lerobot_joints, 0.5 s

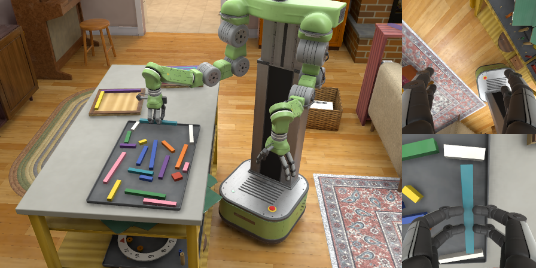R joints 20 -8 84 38 118 151 -109, 498 -348 848, 0 0 -100, -90 -44 0, 12, tips 18 -15 130, 18 13 130, -18 14 130, -18 -15 131. L joints 8 -26 96 41 57 -145 128, 472 256 833, 0 0 -100, -19 -98 -1, 126, tips 18 74 147, 18 -74 147, -18 -74 147, -18 74 147. Torso joints 595. Base. Camera 1630 745 1848, -66 -49 -57, -59 81 -2
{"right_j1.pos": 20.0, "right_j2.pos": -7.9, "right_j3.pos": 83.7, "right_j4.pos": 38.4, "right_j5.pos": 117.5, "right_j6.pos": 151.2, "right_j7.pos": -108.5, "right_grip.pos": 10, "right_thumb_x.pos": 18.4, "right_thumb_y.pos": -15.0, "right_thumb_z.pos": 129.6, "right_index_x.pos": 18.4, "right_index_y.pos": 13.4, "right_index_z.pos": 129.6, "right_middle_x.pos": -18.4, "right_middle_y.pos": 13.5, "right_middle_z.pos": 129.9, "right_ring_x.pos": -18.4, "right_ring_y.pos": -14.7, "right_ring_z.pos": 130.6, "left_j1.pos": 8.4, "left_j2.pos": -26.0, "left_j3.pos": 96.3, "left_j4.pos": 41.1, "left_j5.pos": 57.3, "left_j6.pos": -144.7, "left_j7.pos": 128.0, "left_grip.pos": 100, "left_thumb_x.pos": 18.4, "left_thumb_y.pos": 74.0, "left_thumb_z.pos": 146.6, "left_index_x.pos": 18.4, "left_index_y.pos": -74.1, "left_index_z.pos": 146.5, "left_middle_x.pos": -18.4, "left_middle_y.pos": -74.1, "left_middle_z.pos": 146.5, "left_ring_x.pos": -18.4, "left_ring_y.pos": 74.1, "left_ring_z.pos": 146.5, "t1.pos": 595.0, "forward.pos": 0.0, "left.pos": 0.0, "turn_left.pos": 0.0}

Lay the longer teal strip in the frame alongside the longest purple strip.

{"right_j1.pos": 30.3, "right_j2.pos": -3.1, "right_j3.pos": 86.3, "right_j4.pos": 34.2, "right_j5.pos": 108.3, "right_j6.pos": 161.3, "right_j7.pos": -94.5, "right_grip.pos": 0, "right_thumb_x.pos": 18.4, "right_thumb_y.pos": -11.5, "right_thumb_z.pos": 128.0, "right_index_x.pos": 18.4, "right_index_y.pos": 8.0, "right_index_z.pos": 127.0, "right_middle_x.pos": -18.4, "right_middle_y.pos": 7.1, "right_middle_z.pos": 126.4, "right_ring_x.pos": -18.4, "right_ring_y.pos": -6.7, "right_ring_z.pos": 125.6, "left_j1.pos": 8.4, "left_j2.pos": -25.9, "left_j3.pos": 96.3, "left_j4.pos": 41.1, "left_j5.pos": 57.3, "left_j6.pos": -144.7, "left_j7.pos": 128.0, "left_grip.pos": 100, "left_thumb_x.pos": 18.4, "left_thumb_y.pos": 74.0, "left_thumb_z.pos": 146.6, "left_index_x.pos": 18.4, "left_index_y.pos": -74.1, "left_index_z.pos": 146.5, "left_middle_x.pos": -18.4, "left_middle_y.pos": -74.1, "left_middle_z.pos": 146.5, "left_ring_x.pos": -18.4, "left_ring_y.pos": 74.1, "left_ring_z.pos": 146.5, "t1.pos": 595.0, "forward.pos": 0.1, "left.pos": 0.1, "turn_left.pos": 0.0}
